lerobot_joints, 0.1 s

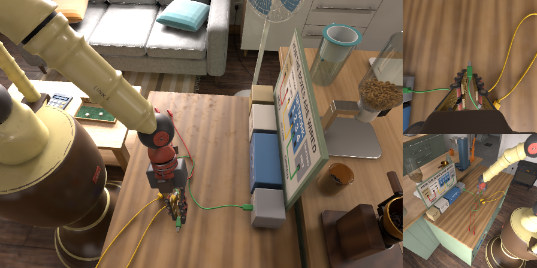R joints 7 0 51 95 -45 29 119, 541 -157 57, 16 -36 -92, -99 -8 -14, 13. Torso joints 232. Base. Camera 635 -382 768, -6 58 -81, 100 9 -1
{"j1.pos": 7.0, "j2.pos": 0.3, "j3.pos": 50.9, "j4.pos": 94.9, "j5.pos": -44.6, "j6.pos": 28.8, "j7.pos": 118.7, "grip.pos": 10, "t1.pos": 232.1, "forward.pos": 0.0, "left.pos": 0.0, "turn_left.pos": 0.0}

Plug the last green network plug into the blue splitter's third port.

{"j1.pos": 1.2, "j2.pos": -3.0, "j3.pos": 54.0, "j4.pos": 96.0, "j5.pos": -54.8, "j6.pos": 33.4, "j7.pos": 120.9, "grip.pos": 0, "t1.pos": 232.1, "forward.pos": 0.0, "left.pos": 0.1, "turn_left.pos": 0.0}
